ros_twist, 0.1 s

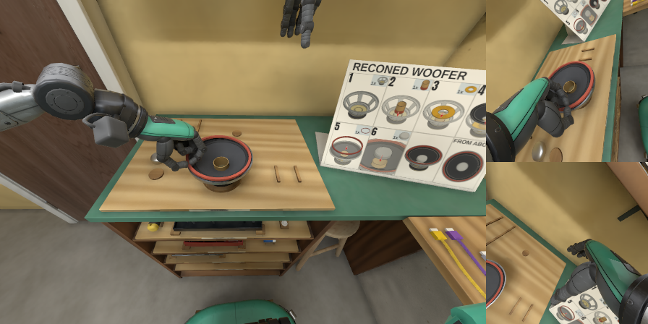R 565 -159 326, 0 0 -100, 100 0 0, 96, tips 15 -12 123, 21 106 124, 4 106 125, -13 107 122, -28 104 102. L 440 79 99, -5 -8 -100, -57 82 -4, 0, tips 18 -37 106, 20 -52 108, 7 -44 64, -10 -42 57, -22 -42 51. Camera 170 -10 378, 69 -9 -72, -11 -99 2

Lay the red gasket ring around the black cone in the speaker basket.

right_twist: {linear: {x: 0.000, y: 0.000, z: 0.000}, angular: {x: 0.00, y: 0.00, z: 0.00}}
right_gripper: {position: 0.096}
right_thumb: {thumb_x: 0.000, thumb_y: 0.000, thumb_z: 0.000}
right_index: {index_x: 0.000, index_y: 0.000, index_z: 0.000}
right_middle: {middle_x: 0.000, middle_y: 0.000, middle_z: 0.000}
right_ring: {ring_x: 0.000, ring_y: 0.000, ring_z: 0.000}
right_little: {little_x: 0.000, little_y: 0.000, little_z: 0.000}
left_twist: {linear: {x: 0.004, y: 0.001, z: -0.020}, angular: {x: 0.07, y: 0.08, z: -0.01}}
left_gripper: {position: 0.000}
left_thumb: {thumb_x: 0.000, thumb_y: 0.000, thumb_z: 0.000}
left_index: {index_x: 0.000, index_y: 0.000, index_z: 0.000}
left_middle: {middle_x: 0.000, middle_y: 0.000, middle_z: 0.000}
left_ring: {ring_x: 0.000, ring_y: 0.000, ring_z: 0.000}
left_little: {little_x: 0.000, little_y: 0.000, little_z: 0.000}
